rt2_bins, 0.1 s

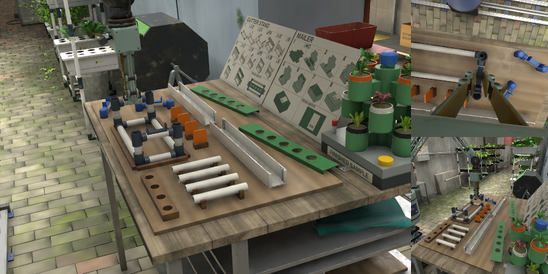R 754 285 123, 0 0 -100, 0 100 0, 20. Base. Camera 476 -1287 628, 29 87 -39, 93 -35 -7

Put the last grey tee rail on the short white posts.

0 128 128 127 128 128 128 255 128 128 128
